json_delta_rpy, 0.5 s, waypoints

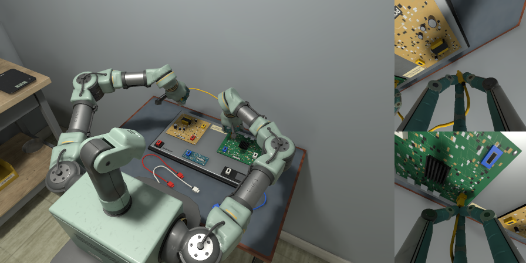R 646 -66 928, 36 0 -93, 1 100 0, 0, tips 0 -10 145, 5 3 143, -6 4 144. L 638 186 1009, 56 1 -83, 0 100 1, 5, tips 0 14 148, 5 -6 147, -7 -6 147. Base. Camera -172 -312 1744, 63 33 -71, 47 -88 1

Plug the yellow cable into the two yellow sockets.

{"right": {"position": {"x": 1.7, "y": -1.1, "z": 4.9}, "rotation": {"roll": -0.2, "pitch": 1.0, "yaw": -0.1}, "grip": 0.28, "thumb": {"thumb_x": 0.0, "thumb_y": -15.9, "thumb_z": 1.5}, "index": {"index_x": 20.9, "index_y": 12.3, "index_z": 3.6}, "middle": {"middle_x": -19.6, "middle_y": 9.6, "middle_z": 2.6}}, "left": {"position": {"x": 2.5, "y": 0.0, "z": -1.4}, "rotation": {"roll": 0.0, "pitch": 0.1, "yaw": 0.0}, "grip": 0.20, "thumb": {"thumb_x": 0.0, "thumb_y": -38.0, "thumb_z": -28.9}, "index": {"index_x": -13.2, "index_y": 26.4, "index_z": -16.8}, "middle": {"middle_x": 12.3, "middle_y": 25.1, "middle_z": -15.8}}, "base": {"forward": 0.1, "left": 0.0, "turn_left": 0.0}}
